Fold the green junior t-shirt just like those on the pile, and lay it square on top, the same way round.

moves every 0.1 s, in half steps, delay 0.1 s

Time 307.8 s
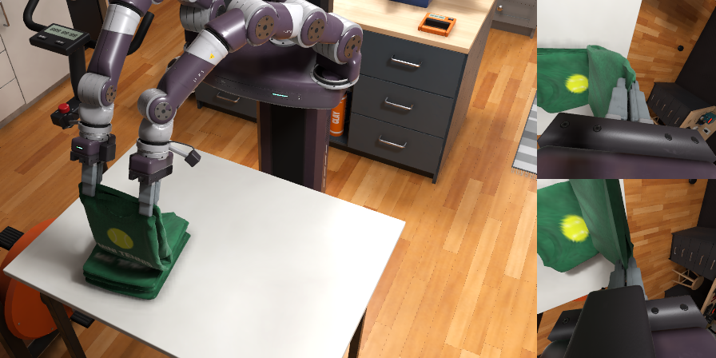C544 R398731475483589458467455417007e430645555 L430730462484589458467455417007e489654528

R473498488493486504500 L481500503495486503500
R479498491495490503497 L486498503497488502500
R487500493497492502500 L490498503497492502500
R494498497
hold
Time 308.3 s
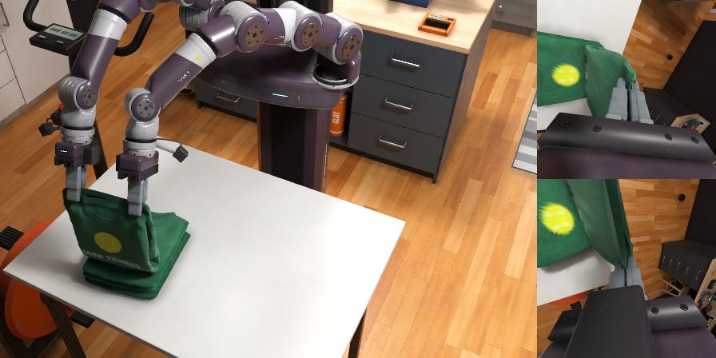C544 R391731471487587452477451416007e425648554 L425731462487587452478451416007e484659530

R504496503498500501500
hold
R501498502
hold
hold
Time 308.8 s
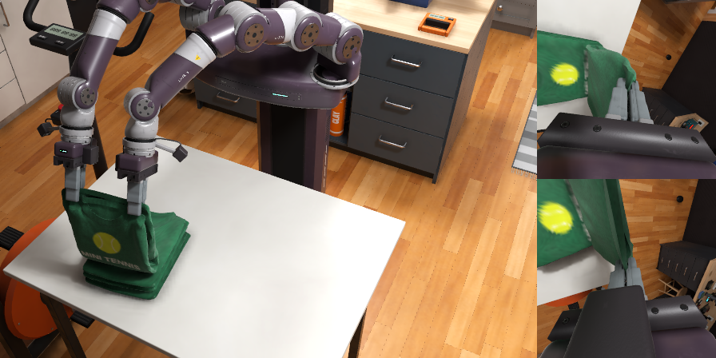C544 R391731471487587452478450416007e425648554 L425731462487587452478450416007e484659530

hold
hold
hold
hold
hold
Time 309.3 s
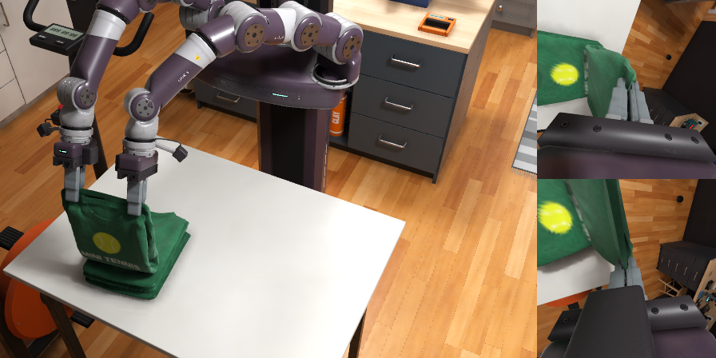C544 R390731471487587452478450416007e425648554 L425731462487587452478450416007e484659530

hold
hold
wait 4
R502498495 L503498496498498501500
R502498487498500501500 L501498490497498499500
R502500478495500503500 L501500481496498500500
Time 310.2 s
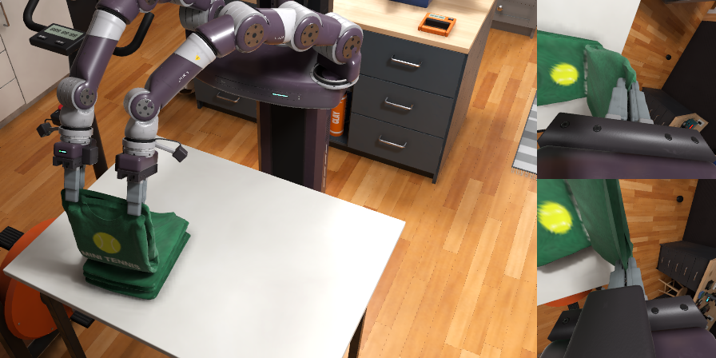C544 R390731471487587452478450416007e425649554 L424731462487587452478450416007e484659530

R498502471493500504500 L498502476494500501500
R497508465492498502500 L497510470492500502500
R496512463490498503500 L495514466490500503500
R494522469490500503500 L497522470490500503500
R497528481492500502500 L498528480492500502500
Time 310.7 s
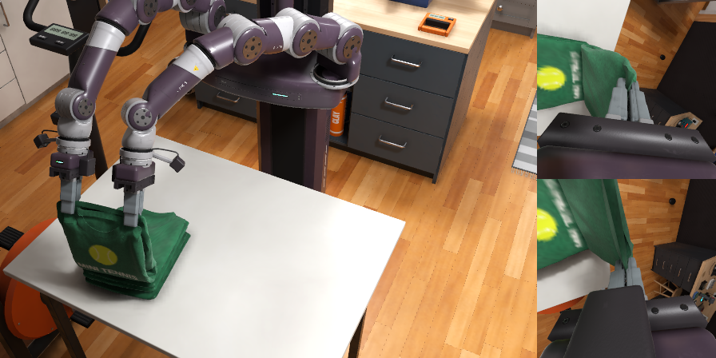C544 R389733463486584447479445419007e424655550 L423733454487584447479445419007e483666527

R507524512498500501500 L504524511498498501500
R513514541504500500500 L512516542504498500500
R518506557509500500500 L519508558509500500500
R520506560511500499500 L520504560511500499500
R518508557510500497500 L518508557508500498500
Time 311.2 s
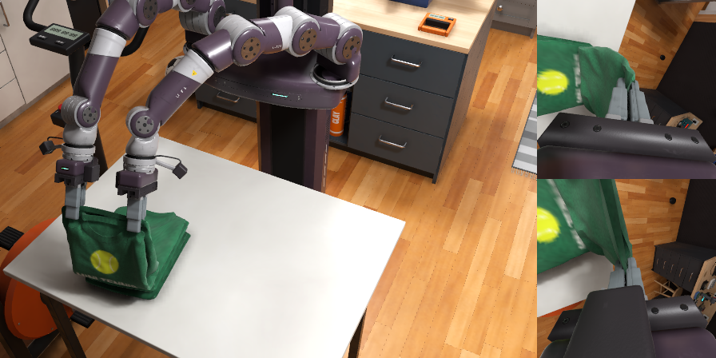C544 R390739467486584448479446419007e424654551 L424739459487584448479446419007e483664529

R516514553508500498500 L517514555508500498500
R516518553506498499500 L516518553508500498500
R516518553506498499500 L516520553506498499500
R516522553506500499500 L516522553506498499500
R516524549506500499500 L516524549506500499500
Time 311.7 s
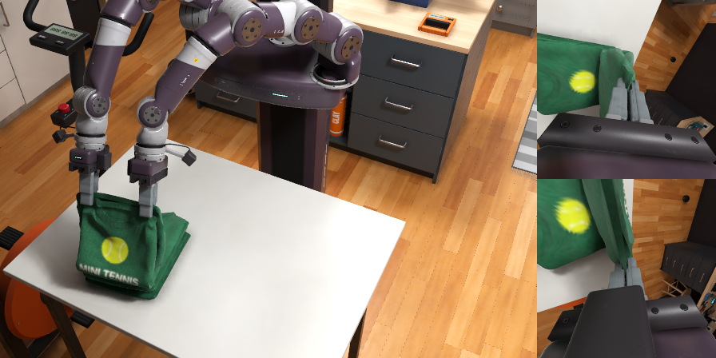C544 R394743481488587453478451415007e426649557 L428743473488587453478451415007e484657534

R515530544506500499500 L515530544506500499500
R514534542506500499500 L514534542506500499500
R514538542506500499500 L513536541506500499500
R513536541506500499500 L513538541505500497500
R511538537506498499500 L512538539506500499500
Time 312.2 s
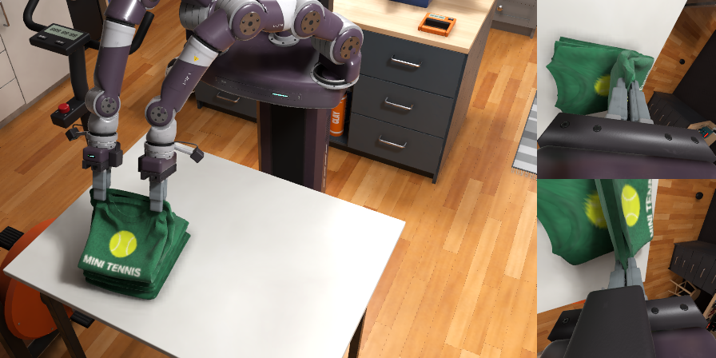C544 R397752493488590458477456413007e426649559 L431752485489590457478456413007e483656538

R510538535505498497500 L512538534506500499500
R510536531505500497500 L511538528
R510534526504500500500 L509536525504498500500
R508532523504500500500 L508532523506500499500
R506526519 L506526519504500500500
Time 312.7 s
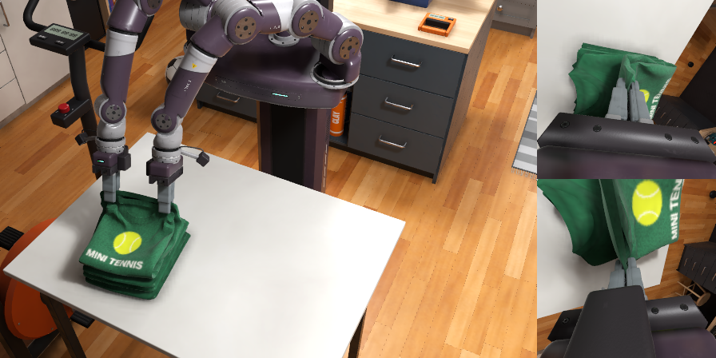C544 R399762501490592462477460411007e425654560 L433763493491592461477460411007e481660539

R506520515503500501500 L506520515
R506512510503500501500 L506512510502500499500
R506506506 L505506504
hold
hold
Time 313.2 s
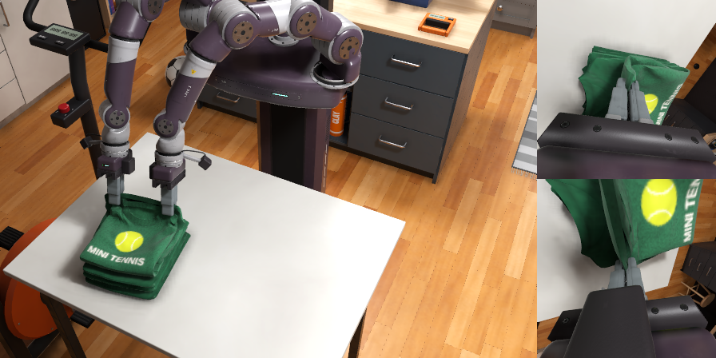C544 R400768504490593464477463410007e425657560 L433768496491593463477462410007e479663540

hold
hold
hold
L504498503
R504498503 L505498502
hold
hold
L504498503
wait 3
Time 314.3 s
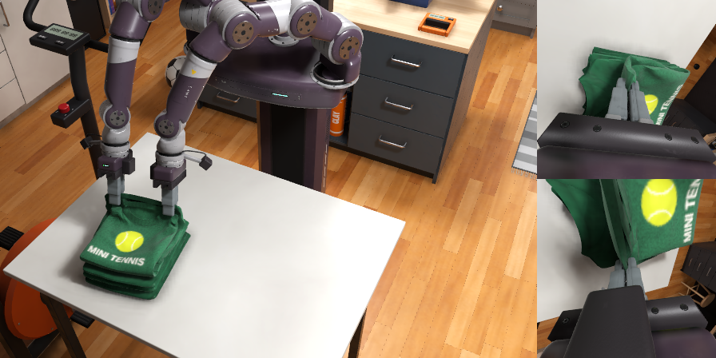C544 R400768504490593464477463410007e425657560 L434768496491593463477462410007e479663540

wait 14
R502506508 L504506507
R503514514502498499500 L505514513503500501500
R505522518 L505522518
R506526519502500499500 L503526519503500501500
R506530519502500499500 L505530518503500501500
R505530518503500498500 L507532517504500500500
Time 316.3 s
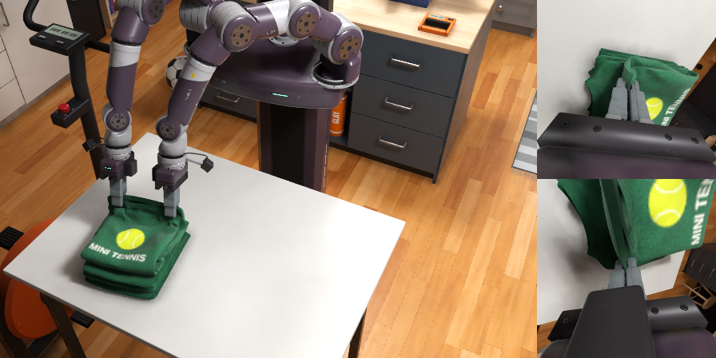C544 R401772507491593465477464410007e425661561 L434772499491593465477464410007e478665540

R505528513 L505528513
R505522509503500501500 L505522509
R504512507 L506512506
hold
hold
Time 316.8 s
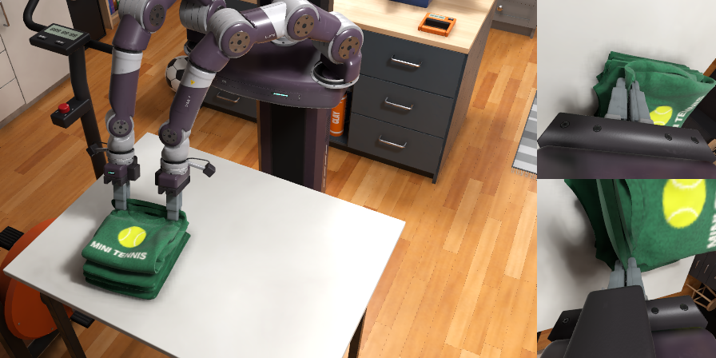C544 R401778509492594466477465409007e425666562 L435778502491594466477465409007e477669540

hold
hold
R503504505502500499515 L505504502502500499514
R503500505 L504498503
R503496505 L504494503
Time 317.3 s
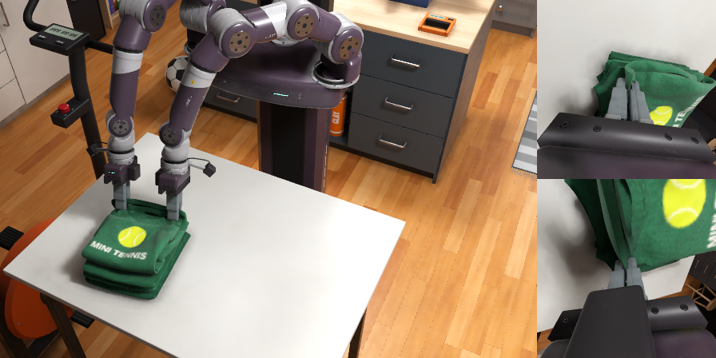C544 R401778509492594466477465409010e425666562 L435778502491594466477465409013e477669540

R504488503 L502486503
R506490506 L506490506
R505492509 L507494508
R504496511 L506498510
R504500511503500501500 L504498511502500499500
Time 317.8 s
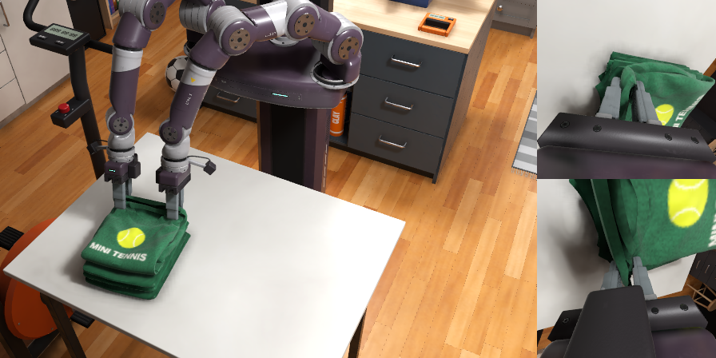C544 R402777511492594466476465409022e425664563 L435777503491594467477466409021e477667541

R504500511 L504498511
R507500512 L505500513
R505500513 L507500512503500501500
R506500515502500499500 L508500514
R505500513 L505500513
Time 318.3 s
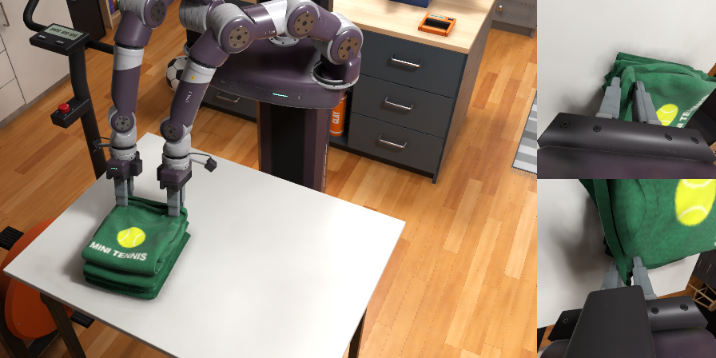C544 R402777513492594467477466409022e426664564 L436777506491594468477467409021e477667542

R507500512 L505502513
R507500512502500499500 L505502513502500499500
R505500513 L505500513
R504500511 L504500511
R505500513 L507500512
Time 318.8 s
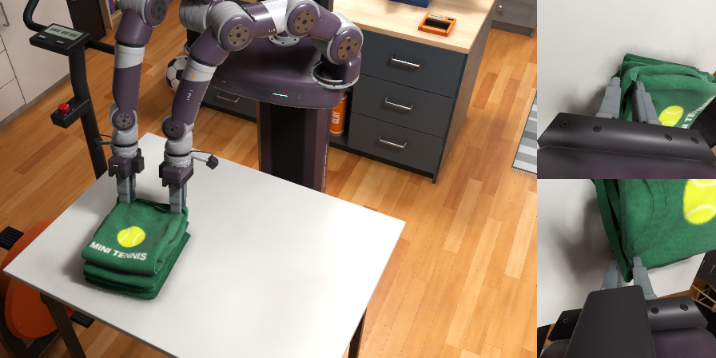C544 R403778517493595469476468408022e426664565 L437778509492595469477468408021e477666543

R506500515503500501500 L507500512502500499500
L506500510
hold
R504500503
hold
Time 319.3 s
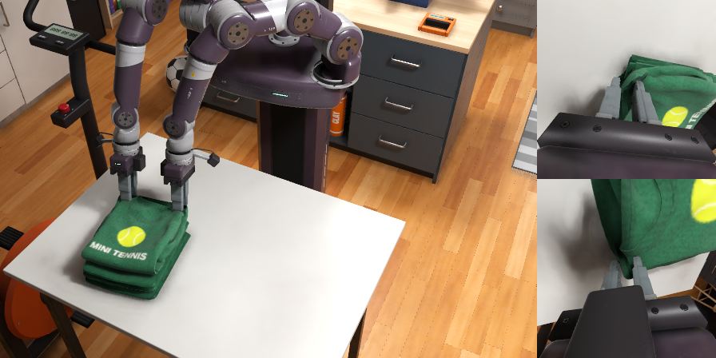C544 R404778519492595470476469408022e426663566 L437778511492595470476469408021e477666544

hold
R504498507 L504498507501500502500
R506498515 L505498513
R507494521502500499500 L507494521502500499500
R510490526503500498500 L510490526503500498500
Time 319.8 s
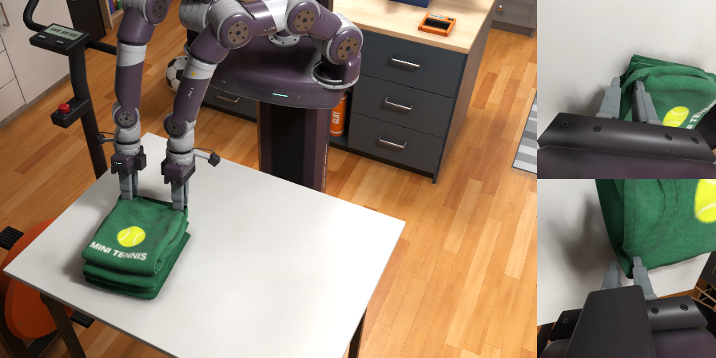C544 R404778520492595470476469408022e427663568 L438778512492595470477469408021e477665545

R510482526506500499500 L509482525506500499500
R508474523506500499500 L507476521506500499500
R506470515508500498500 L506470515508500498500
R505468509508500498500 L506468510508500498500
R506468506508500498500 L505468504508500498500
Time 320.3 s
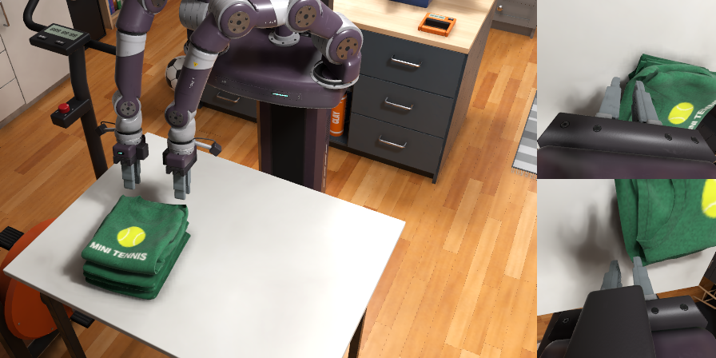C544 R405773526494597475476474407022e426656568 L439773518493597475476474406021e478660547

R505466504508500498500 L504466503506500499500
R501466502508500498500 L503466501506500499500
R500470500506500499500 L502468499508500498500
R502476499506500499500 L502476499
R502482499e497484490 L500482500504500500500e503496501
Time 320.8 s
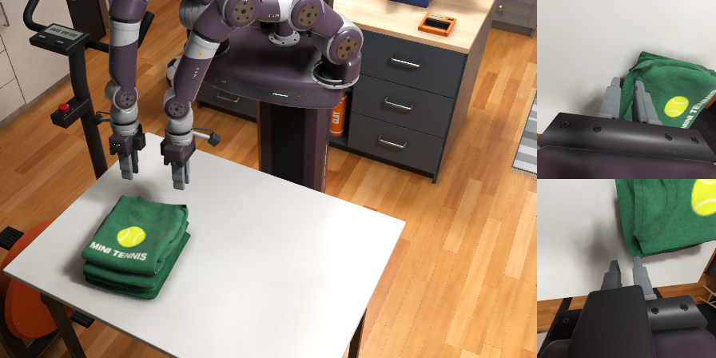C544 R406765527495598481475480405022e425646565 L439765518495598481475481405021e481653546

L503490501
R503496501
R503498501
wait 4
R503498498
hold
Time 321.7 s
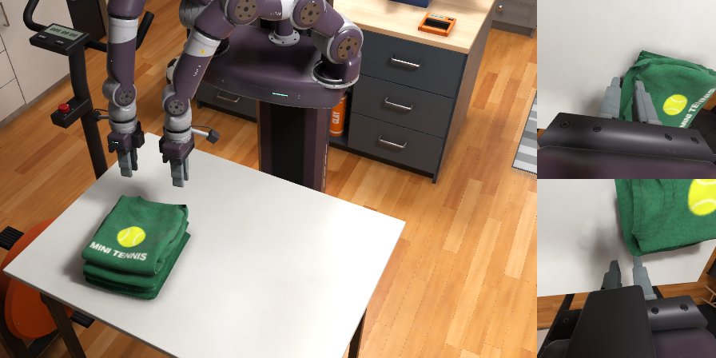C544 R406763526496598483475482405022e424644564 L439763518495598483475483405021e482652546

hold
hold
R499494489498500501492 L499496487497500499492
R494490473497500502500 L495492471496500500500
R488488454494500501494 L489488451494500501495
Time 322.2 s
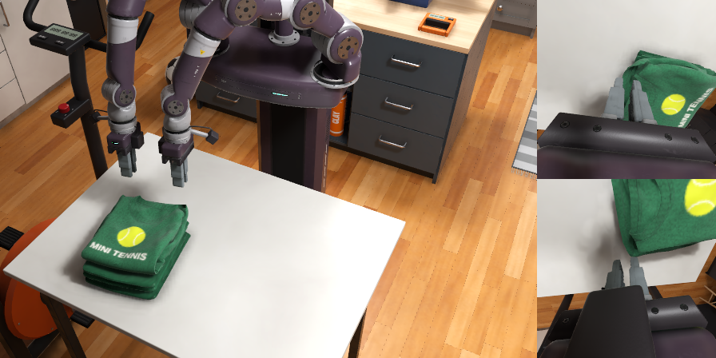C544 R405762524495598482475481405014e425644563 L439762516495598482475482405013e482652546

R484486438492500502500 L486484437492500502500
R483486427490500503497 L483484425489500501497
R480488422489500504500 L482488418488500502500
R480492419489500504500 L480492415486500503500
R478494416487500505500 L480496415486500503500
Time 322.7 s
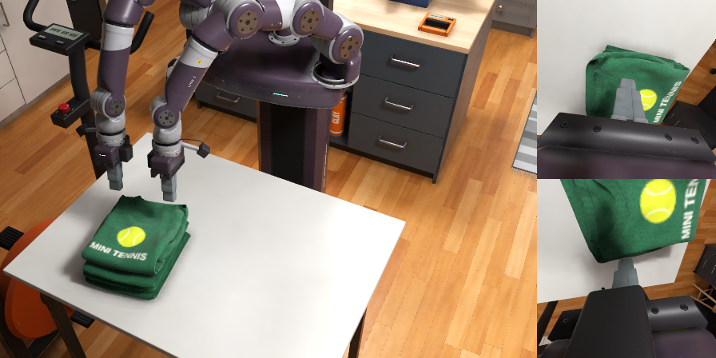C544 R400759506493596475476474407000e424648558 L434759498494597475476474407000e482656539

R478498416484500504500 L480498415484500504500
R478504414484500504500 L481502412482500505500
R478506414482500505500 L480506415482500505500
R479510418482500505500 L481512417482500505500
R483518427484500504500 L483518427485500506500
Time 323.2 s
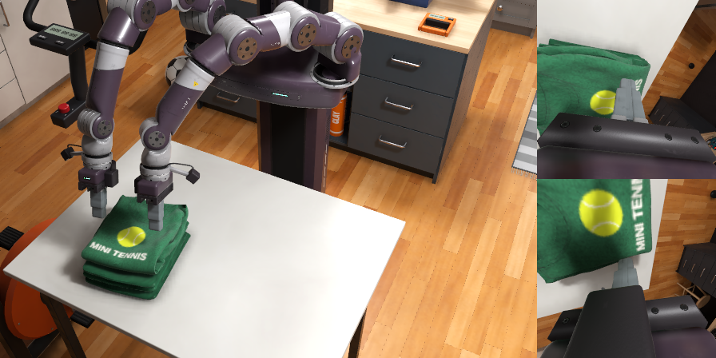C544 R394761483490592463477461411000e422658551 L428761474491592462477461411000e481668531

R487526439489500504500 L485524440489500504500
R490526457490500503500 L490526457490500503500
R494522473 L494524473
R498512488 L499514487
R501502497497500502500
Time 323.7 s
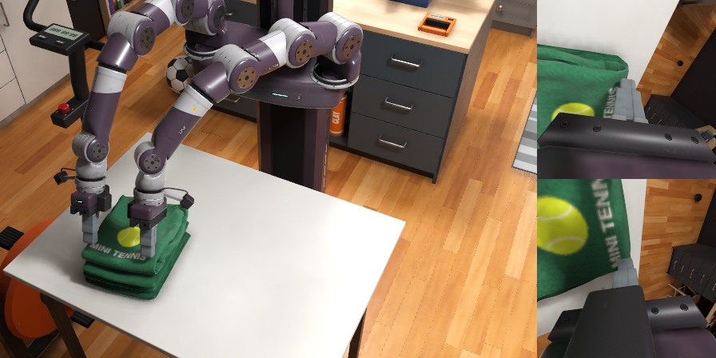C544 R391767471489589456478455414000e421670545 L425767462490589456478454414000e480682526

hold
L502498503498500501500
R503498501
hold
hold
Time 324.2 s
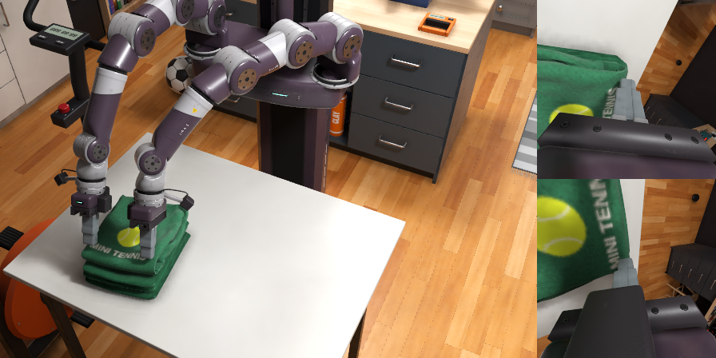C544 R391767470488588455478453414000e421671544 L425767461489588455478453414000e480683525

R504502503 L504502503
R502506503 L504508503
R501510502 L504510503
R501510502 L503510501
R503508501 L503510501
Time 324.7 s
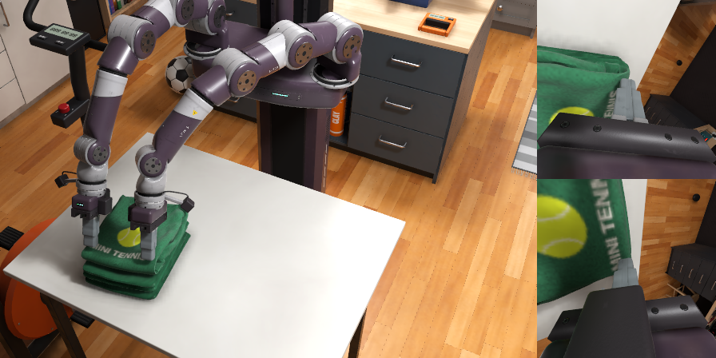C544 R391770470488589455478453414000e421673544 L425769462489588455478453414000e479685525

R503508501 L504508503
R504510503 L504508503
R502510503 L504510503
R502508503 L504510503
R501508502 L502510503
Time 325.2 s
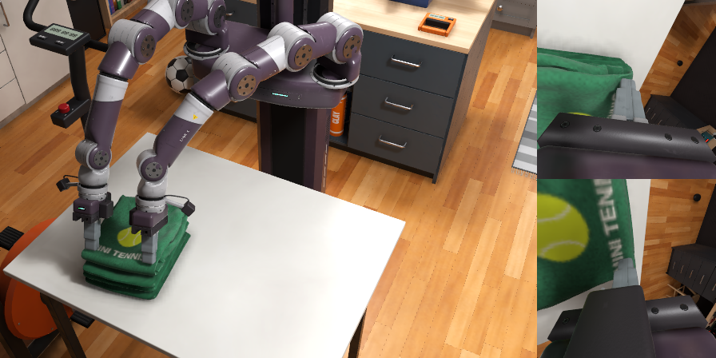C544 R391773470488588455478453414000e420675544 L425773462489588455478453414000e479687525

R503508501 L501508502
R504510503 L503508501
R504510503 L504510503499502503500
R501508502 L504510503
R501508502 L504508503
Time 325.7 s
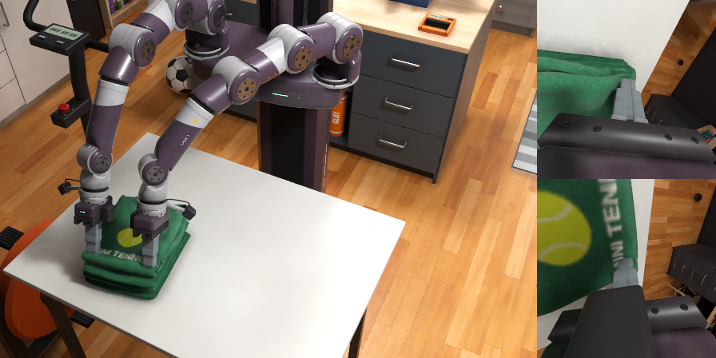C544 R391776470488588455478453414000e420678543 L425776462488588454478453415000e479690525

R502510503 L504510503
R504510503 L503510501
R503510501 L503510501
R501510502 L504510503
L504508503
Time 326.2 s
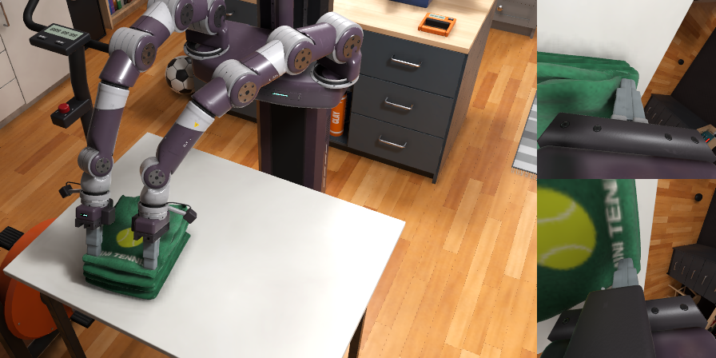C544 R391778470488588455478453414000e420680543 L425778462487588454478453415000e479692525

R501498502 L503498501
hold
hold
hold
hold
R503500501
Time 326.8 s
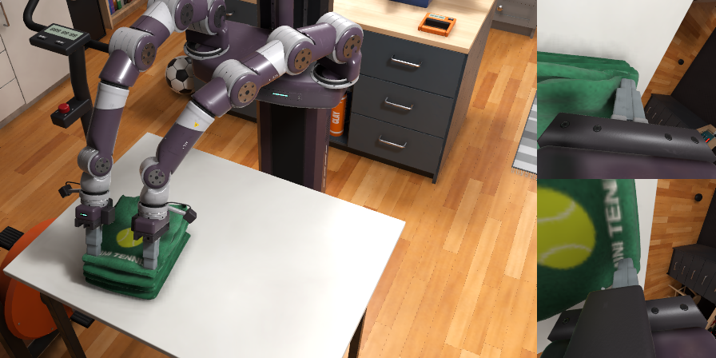C544 R391778471488588455478453414000e420680543 L425778462488588454478453415000e479692525

R501494502 L503492501
R502480503 L504480503501500497500
R503464505 L504464507
R506448510502500499500 L504448511502500499500
R507442521504500500500 L509442520506500499500
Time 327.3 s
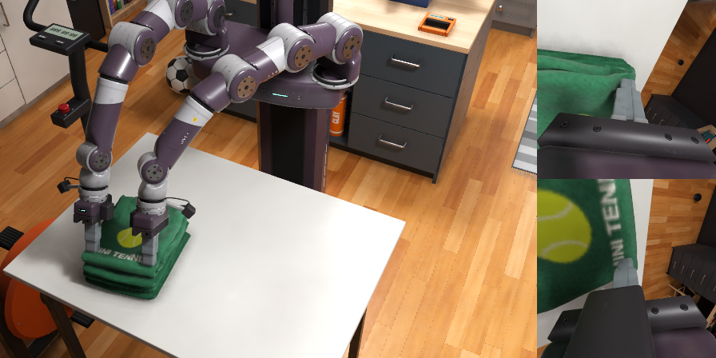C544 R391773471488588455478453414000e420676544 L425773462489588455477453415000e479689525

R510448535506500499500 L512448534508500498500
R514464545510500497500 L516464546510500497500
R516478553511500496500 L517478555511498496500
R519488558514500497500 L518490561514498497500
R520494565514500497500 L518494565514500497500
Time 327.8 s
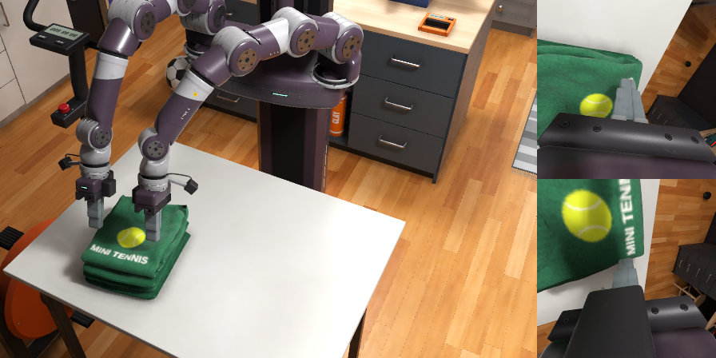C544 R394763482490592461477460411000e422663548 L428763473490592462477461411000e480673529

R521496562514500497500 L520496560513500495500
R517496552511500496500 L516496550511500496500
R512498534 L510498535508500498500
R506500515 L507500517
R503500505503500501500
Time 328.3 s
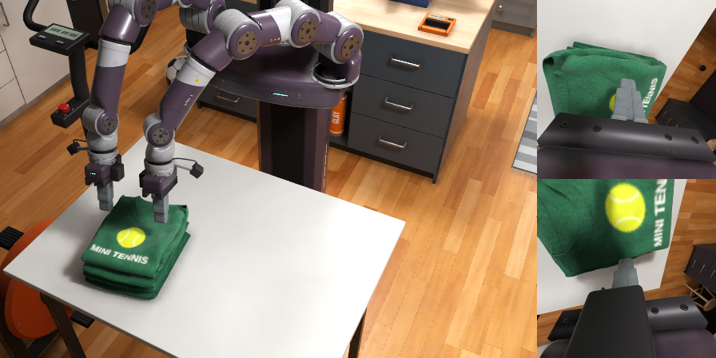C544 R397763494492595469476468408000e423656553 L431762485493595470476469408000e481665533

L503500501
hold
hold
hold
R507498517503500498522 L508498518504500500522
R512500534506500499500 L515500535506500499500
